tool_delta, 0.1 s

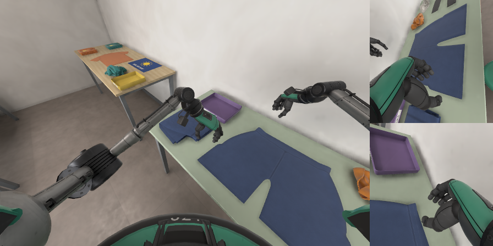R 479 422 477, 0 100 0, 8 0 100, 41, tips 15 19 124, 21 75 126, 4 75 125, -12 76 122, -28 78 109. L 94 433 319, -1 100 -1, -98 0 21, 52, tips 15 -13 124, 21 -80 125, 4 -81 125, -12 -81 122, -28 -83 109. Base. Head 0 46. Camera 1446, 0 73 69, 100 0 0

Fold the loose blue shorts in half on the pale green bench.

R501500527500500500499t500500500i500500500m500500500r500500500l500500500 L500500526500500500500t500500500r500500500 B500500500 E500500
